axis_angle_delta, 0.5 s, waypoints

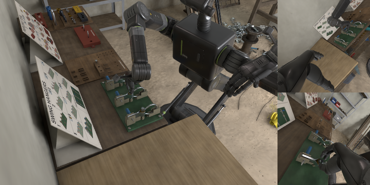R 487 -62 84, 0 -1 -100, -41 -91 1, 18, tips 15 30 124, 23 63 125, 6 64 125, -10 40 66, -21 39 59. L 326 367 311, 0 0 -100, -87 49 0, 96, tips 15 12 123, 21 -106 124, 4 -106 125, -13 -107 122, -28 -104 102. Base. Camera 999 546 861, -48 -52 -71, -75 67 2

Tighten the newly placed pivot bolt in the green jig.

right position: -0.2 0.0 0.4; rotation: 0.00 0.00 1.00 60.1; gripper: 1.9; thumb: 0.0 0.0 0.0; index: 0.0 0.0 0.0; middle: 0.0 0.1 0.0; ring: 0.0 0.0 0.1; little: 0.0 0.0 0.0
left position: 0.0 0.0 0.0
base: 0.0 0.0 0.0
